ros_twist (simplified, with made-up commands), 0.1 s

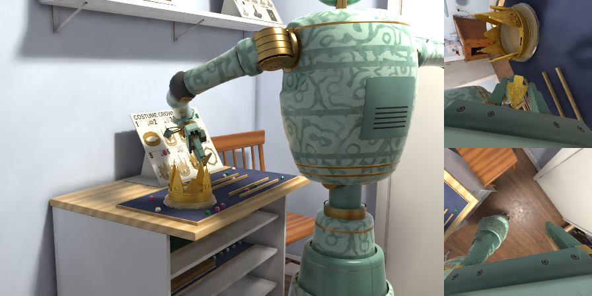R 351 -447 370, 0 0 -100, 0 -100 0, 110. L 387 301 128, -76 -1 -65, 62 -31 -72, 43. Base. Camera -1072 978 438, 88 -45 -17, -46 -89 0

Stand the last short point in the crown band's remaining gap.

right_twist: {linear: {x: 0.000, y: 0.000, z: 0.000}, angular: {x: 0.00, y: 0.00, z: 0.00}}
right_gripper: {position: 0.110}
left_twist: {linear: {x: -0.014, y: 0.066, z: 0.003}, angular: {x: -1.06, y: 0.08, z: -1.19}}
left_gripper: {position: 0.033}
cmd_vel: {linear: {x: 0.000, y: 0.000}, angular: {z: 0.00}}
